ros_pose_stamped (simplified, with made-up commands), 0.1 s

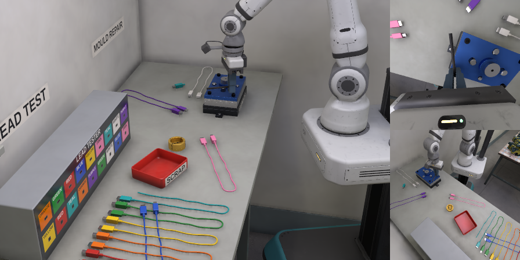R 399 -146 96, 0 1 -100, 7 -100 -1, 5. Camera 700 1520 881, -9 -87 -49, -99 11 -1
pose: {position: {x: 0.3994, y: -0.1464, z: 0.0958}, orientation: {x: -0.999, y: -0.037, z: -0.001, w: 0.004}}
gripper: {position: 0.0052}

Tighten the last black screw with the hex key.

pose: {position: {x: 0.3979, y: -0.1486, z: 0.0956}, orientation: {x: -0.988, y: 0.155, z: 0.003, w: 0.003}}
gripper: {position: 0.0000}
